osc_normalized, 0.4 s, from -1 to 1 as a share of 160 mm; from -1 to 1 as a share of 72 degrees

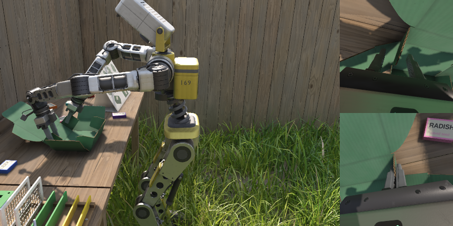R 547 -88 841, 46 -1 -89, -2 -100 0, 2. L 531 152 852, -29 0 -96, 0 -100 0, 51. Base. Camera -32 1484 1483, 2 -94 -35, -100 -3 2

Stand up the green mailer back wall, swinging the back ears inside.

[-0.057, 0.006, 0.018, -0.001, -0.122, 0.002, 1.00, 0.001, -0.001, 0.003, 0.001, 0.000, -0.007, 0.07, 0.000, 0.000, 0.000]
